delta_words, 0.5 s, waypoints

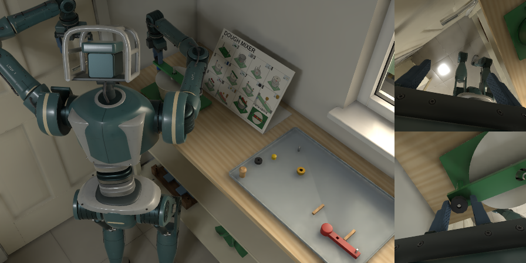R -187 1218 1614, -1 100 1, 48 2 -88, 39. L -479 1026 1414, 0 100 0, 100 0 -9, 110. Base. Camera 2203, -1 73 69, 100 1 0

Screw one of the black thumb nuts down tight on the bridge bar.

R right 0 tipaway 1 ccw 60 tipright 1 L away 1 B500500500
